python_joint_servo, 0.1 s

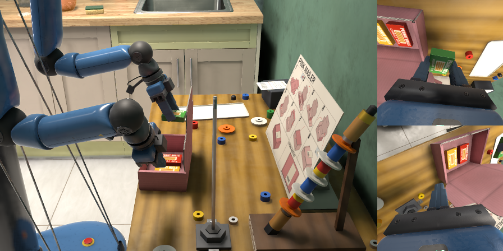R joints 10 -5 113 32 -99 1, 439 -164 141, 21 49 -85, 0 87 50, 0. L joints -7 -15 119 -1 -80 1, 433 172 114, 42 -4 -91, 11 99 0, 48. Torso joints 687. Base. Camera 600 -1089 753, -8 88 -48, 100 8 -2
right.servo_j([0.182, -0.090, 1.978, 0.551, -1.724, 0.011])
right.gripper.move(0.000)
left.servo_j([-0.130, -0.253, 2.084, -0.012, -1.395, 0.021])
left.gripper.move(0.048)
torso.move(0.687)
base.move(0.000, 0.000, 0.000)

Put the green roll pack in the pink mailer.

right.servo_j([0.183, -0.090, 1.977, 0.551, -1.723, 0.010])
left.servo_j([-0.401, -0.228, 2.075, -0.144, -1.435, 0.325])
left.gripper.move(0.045)
